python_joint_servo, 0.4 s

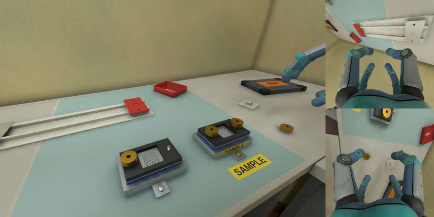R joints 35 89 -35 125 -93 60 -119, 418 -340 120, 34 28 -90, 92 -30 25, 81, tips 0 -51 124, 41 0 123, 0 43 123, -43 0 124. L joints 64 105 -69 133 -86 30 -173, 418 307 183, 52 -46 -72, -56 45 -69, 41, tips 0 28 123, 27 0 123, 0 -27 123, -27 0 123. Torso joints 451. Base. Head -6 29. Camera 167 -10 220, 87 -10 -48, -11 -99 0
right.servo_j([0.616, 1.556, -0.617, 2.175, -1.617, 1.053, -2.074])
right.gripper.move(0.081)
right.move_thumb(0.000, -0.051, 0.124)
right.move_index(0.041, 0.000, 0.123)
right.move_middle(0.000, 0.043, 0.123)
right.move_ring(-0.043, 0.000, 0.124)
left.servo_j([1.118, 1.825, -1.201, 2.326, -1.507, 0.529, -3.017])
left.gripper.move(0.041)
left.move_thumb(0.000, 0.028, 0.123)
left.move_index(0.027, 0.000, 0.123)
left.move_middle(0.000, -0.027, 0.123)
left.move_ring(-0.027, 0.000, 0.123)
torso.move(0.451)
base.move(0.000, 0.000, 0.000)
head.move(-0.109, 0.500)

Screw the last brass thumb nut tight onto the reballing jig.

right.servo_j([0.784, 1.368, -0.767, 2.076, -1.684, 1.386, -2.135])
right.gripper.move(0.050)
right.move_thumb(0.000, -0.034, 0.124)
right.move_index(0.030, 0.000, 0.123)
right.move_middle(0.000, 0.028, 0.123)
right.move_ring(-0.028, 0.000, 0.124)
left.move_thumb(0.000, 0.027, 0.123)
left.move_middle(0.000, -0.028, 0.123)
